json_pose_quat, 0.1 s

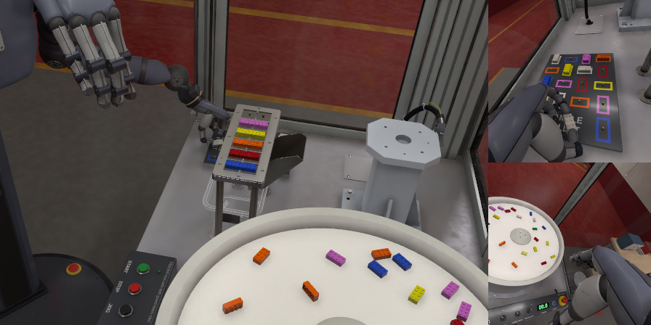R 611 -11 1381, 0 0 -100, 100 0 0, 96, tips 15 -12 123, 21 106 124, 4 106 125, -13 107 122, -28 104 102. L 175 575 745, 36 -20 -91, -36 -93 6, 16, tips 17 -25 107, 18 -67 108, 7 -45 62, -10 -42 56, -22 -42 51. Base. Camera 1146 -297 1721, -55 56 -62, 68 73 6
{"right": {"position": [0.611, -0.011, 1.381], "rotation": [0.000, -0.707, -0.707, 0.000], "gripper": 0.096, "thumb": [0.015, -0.012, 0.123], "index": [0.021, 0.106, 0.124], "middle": [0.004, 0.106, 0.125], "ring": [-0.013, 0.107, 0.122], "little": [-0.028, 0.104, 0.102]}, "left": {"position": [0.175, 0.575, 0.745], "rotation": [0.067, 0.962, -0.176, 0.198], "gripper": 0.016, "thumb": [0.017, -0.025, 0.107], "index": [0.018, -0.067, 0.108], "middle": [0.007, -0.045, 0.062], "ring": [-0.010, -0.042, 0.056], "little": [-0.022, -0.042, 0.051]}, "base": [0.000, 0.000, 0.000]}

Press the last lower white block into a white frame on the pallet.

{"right": {"position": [0.610, -0.010, 1.381]}, "left": {"position": [0.175, 0.576, 0.738], "rotation": [0.066, 0.962, -0.176, 0.198], "gripper": 0.001, "thumb": [0.017, -0.032, 0.104], "index": [0.019, -0.058, 0.104], "ring": [-0.011, -0.042, 0.057], "little": [-0.021, -0.041, 0.051]}}
